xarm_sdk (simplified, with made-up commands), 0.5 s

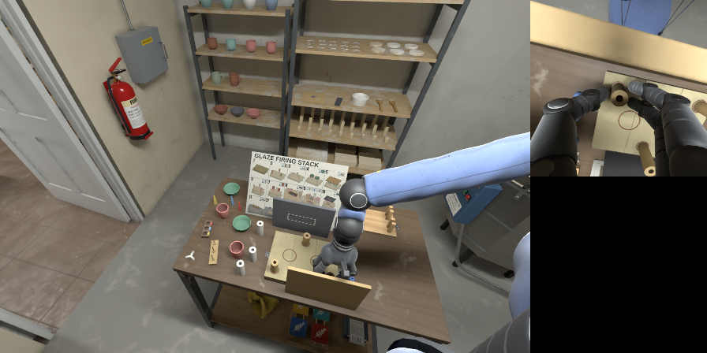R 428 -339 86, -11 6 -99, 34 94 2, 31, tips 0 -28 176, 15 25 178, -15 25 178. Base. Camera 136 -30 907, 71 -18 -68, -25 -97 0
arm.set_servo_cartesian([427.9, -338.5, 86.2, 178.7, -7.2, 160.6])
arm.set_gripper_position(172)
arm.move_thumb(0.0, -28.2, 176.1)
arm.move_index(15.2, 24.8, 177.7)
arm.move_middle(-15.2, 25.4, 178.2)
base.move(0.0, 0.0, 0.0)

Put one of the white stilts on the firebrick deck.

arm.set_servo_cartesian([428.2, -338.5, 106.8, 178.7, -7.2, 160.6])
arm.set_gripper_position(167)
arm.move_thumb(0.0, -26.1, 176.9)
arm.move_index(15.2, 25.8, 178.5)
arm.move_middle(-15.2, 25.5, 178.2)
